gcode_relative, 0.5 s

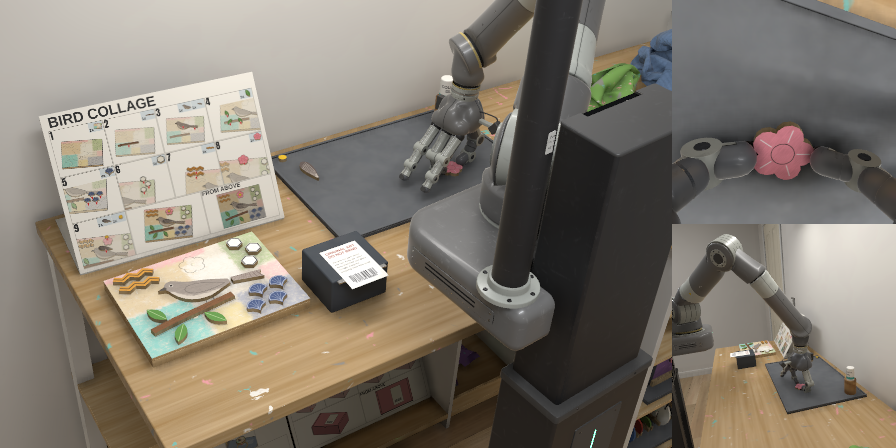R 506 -270 15, -1 9 -100, -14 99 9, 39, tips 0 -32 158, 30 119 161, 0 30 160, -30 119 161. Base. Camera -720 960 1136, 64 -48 -60, -58 -81 3

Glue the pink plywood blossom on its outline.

G91 G1 X0.4 Y7.1 Z28.4 A0.0 B0.0 C1.5 S23.7
M100 (index) 0.0 -12.0 7.9
M100 (ring) 0.0 -12.6 8.8
